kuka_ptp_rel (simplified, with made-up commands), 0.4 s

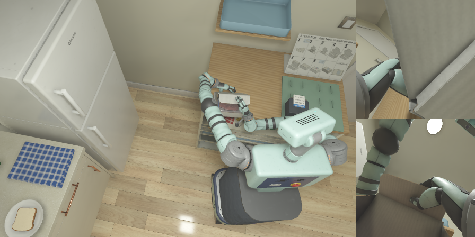R joints 58 14 -86 87 -67 -90 144, 443 134 1056, 84 51 18, -23 3 97, 0, tips 14 40 102, 18 52 104, 3 48 105. L joints 82 36 -111 34 -21 94 37, 570 152 924, -7 -42 -90, 14 89 -43, 80, tips 13 7 104, 17 -85 105, 3 -86 105. Torso joints 279. Base. Camera -258 495 2250, 44 0 -90, -3 -100 -1

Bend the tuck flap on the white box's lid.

R: PTP_REL {A1 -0.93, A2 -0.06, A3 0.83, A4 0.74, A5 1.86, A6 1.35, A7 -0.44}
R: SET_thumb({thumb_x -1.1, thumb_y -3.5, thumb_z 1.2})
L: PTP_REL {A1 -0.12, A2 -0.35, A3 -0.04, A4 -0.72, A5 -0.13, A6 0.49, A7 -0.15}
L: GRIP(78.8)
L: SET_thumb({thumb_x 0.9, thumb_y 0.1, thumb_z -1.1})
L: SET_index({index_x 0.4, index_y -0.5, index_z -1.1})
